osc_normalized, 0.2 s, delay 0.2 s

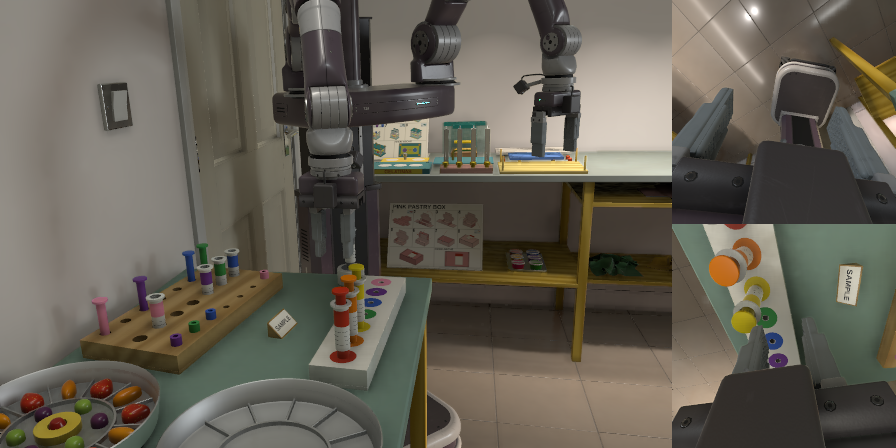R 495 -403 163, 0 -1 -100, -74 -67 1, 35. L 436 204 251, 0 0 -100, 0 -100 0, 94. Base. Camera 1252 -848 450, -83 49 -27, 52 85 -5

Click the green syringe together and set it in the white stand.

[-0.272, -0.082, -0.025, 0.010, 0.001, -0.011, 0.25, 0.000, 0.000, 0.000, 0.000, 0.000, 0.000, -1.00, 0.000, 0.000, 0.000]
